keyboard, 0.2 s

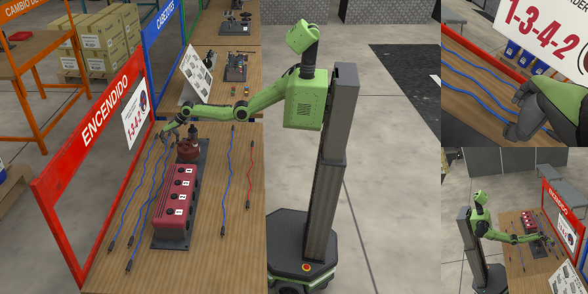R -309 1090 1548, -2 100 -7, -100 -2 5, 49, tips 15 14 124, 21 79 125, 4 79 125, -12 79 122. Base. Camera 1149, -2 59 81, 100 3 0

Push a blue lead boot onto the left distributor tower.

> r16 w14 i2 q1 x1
